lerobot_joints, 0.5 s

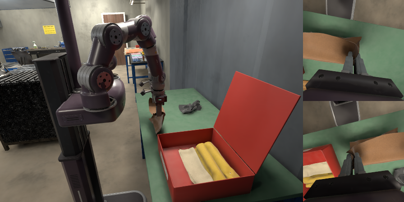R joints -41 29 42 88 1 22 41, 334 55 160, -2 0 -100, 2 100 0, 11. L joints 12 27 35 114 -2 5 -11, 337 250 159, -1 0 -100, 1 100 0, 11. Torso joints 891. Base. Camera 195 -830 631, 10 91 -40, 99 -13 -4
{"right_j1.pos": -41.4, "right_j2.pos": 28.8, "right_j3.pos": 41.7, "right_j4.pos": 88.4, "right_j5.pos": 1.3, "right_j6.pos": 21.8, "right_j7.pos": 41.1, "right_grip.pos": 12, "left_j1.pos": 12.3, "left_j2.pos": 27.0, "left_j3.pos": 34.7, "left_j4.pos": 113.9, "left_j5.pos": -1.7, "left_j6.pos": 4.9, "left_j7.pos": -11.0, "left_grip.pos": 12, "t1.pos": 891.4, "forward.pos": 0.0, "left.pos": 0.0, "turn_left.pos": 0.0}

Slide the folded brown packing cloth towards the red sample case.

{"right_j1.pos": -37.3, "right_j2.pos": 39.5, "right_j3.pos": 39.2, "right_j4.pos": 78.5, "right_j5.pos": 0.7, "right_j6.pos": 23.3, "right_j7.pos": 37.6, "right_grip.pos": 8, "left_j1.pos": 10.5, "left_j2.pos": 37.1, "left_j3.pos": 33.0, "left_j4.pos": 102.8, "left_j5.pos": -0.8, "left_j6.pos": 7.2, "left_j7.pos": -10.1, "left_grip.pos": 7, "t1.pos": 891.4, "forward.pos": 0.0, "left.pos": 0.2, "turn_left.pos": 0.0}
